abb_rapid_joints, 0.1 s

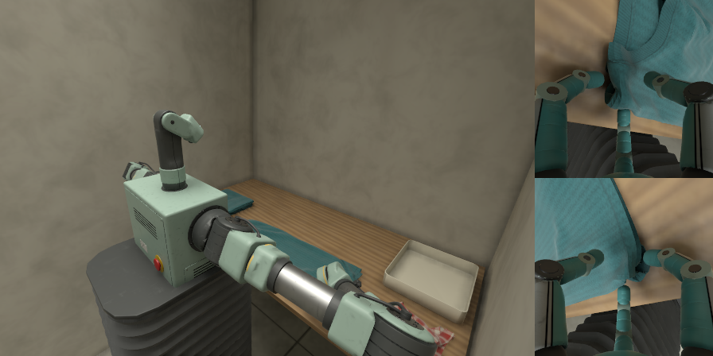R joints 64 89 -97 138 -146 47 27, 350 -322 849, 45 29 -85, -78 -34 -53, 52, tips 0 -34 147, 29 17 147, -30 17 147. L joints 45 82 -77 143 -156 59 33, 348 278 848, 45 -29 -85, 77 -35 53, 52, tips 0 34 147, 30 -17 147, -29 -17 147. Torso joints 355. Base. Camera -254 -624 1531, 67 65 -36, 70 -71 2
T_ROB_R: MoveAbsJ [64.2,89.0,-96.9,138.4,-145.6,46.7,27.5], vmax, fine, tool0;
T_ROB_R: g_MoveTo 52.4;
T_ROB_R: Set_thumb [0.0,-34.3,146.5];
T_ROB_R: Set_index [29.3,17.1,146.6];
T_ROB_R: Set_middle [-29.8,17.3,146.8];
T_ROB_L: MoveAbsJ [44.7,82.2,-76.5,143.4,-156.1,58.5,32.6], vmax, fine, tool0;
T_ROB_L: g_MoveTo 52.3;
T_ROB_L: Set_thumb [0.0,34.3,146.7];
T_ROB_L: Set_index [29.6,-17.2,146.9];
T_ROB_L: Set_middle [-29.4,-17.1,147.0];
Set_torso [354.9];
Set_base [0.0,0.0,0.0];

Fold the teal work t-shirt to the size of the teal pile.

T_ROB_R: MoveAbsJ [67.9,89.8,-93.3,137.2,-133.6,54.1,14.9], vmax, fine, tool0;
T_ROB_R: g_MoveTo 55.1;
T_ROB_R: Set_thumb [0.0,-34.7,146.5];
T_ROB_R: Set_index [31.2,18.2,146.6];
T_ROB_R: Set_middle [-30.1,17.7,146.7];
T_ROB_L: MoveAbsJ [49.9,83.2,-74.4,142.3,-143.9,63.4,22.9], vmax, fine, tool0;
T_ROB_L: g_MoveTo 54.1;
T_ROB_L: Set_thumb [0.0,34.4,146.6];
T_ROB_L: Set_index [30.1,-17.1,146.9];
T_ROB_L: Set_middle [-29.7,-17.7,147.0];
